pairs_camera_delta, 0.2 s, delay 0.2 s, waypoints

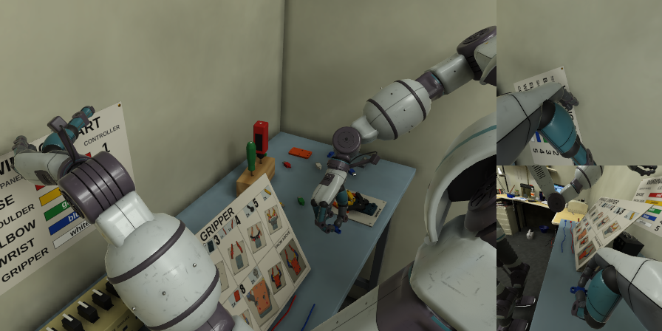R 240 182 1232, 17 95 25, -80 28 -53, 0, tips 24 42 133, 27 70 135, 9 55 79. L -364 -67 820, -14 -59 79, 90 -41 -15, 119, tips 21 14 152, 30 -130 154, 6 -130 154. Base. Camera 868, 0 -85 -52

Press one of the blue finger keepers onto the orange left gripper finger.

R: position x=+47 y=-64 z=+118 rotation rx=+0.0 ry=-0.7 rz=-0.8 grip=-1 thumb thumb_x=+1 thumb_y=+5 thumb_z=-2 index index_x=+1 index_y=-6 index_z=-3 middle middle_x=+0 middle_y=+0 middle_z=+0 | L: position x=+0 y=+0 z=+1 rotation rx=-0.1 ry=+0.1 rz=+0.1 thumb thumb_x=+0 thumb_y=+0 thumb_z=+0 | base forward=+0 left=+0 turn_left=+0.0
